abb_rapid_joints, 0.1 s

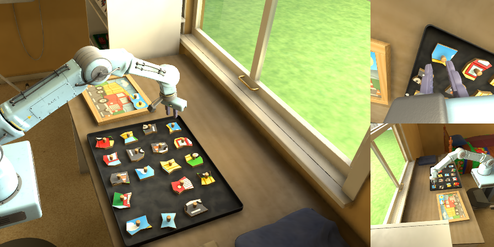R joints -10 59 6 61 -19 60 -36, 735 166 836, 13 9 -99, 56 -83 0, 25. Torso joints 468. Base. Camera 254 -912 1689, 37 70 -61, 91 -41 7
MoveAbsJ [-10.1,59.2,6.2,61.2,-19.0,60.0,-35.9], vmax, fine, tool0;
g_MoveTo 24.9;
Set_torso [468.5];
Set_base [0.0,0.0,0.0];

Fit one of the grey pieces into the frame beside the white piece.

MoveAbsJ [-8.6,60.8,6.6,60.8,-18.7,58.6,-37.2], vmax, fine, tool0;
Set_base [-0.1,0.0,0.0];
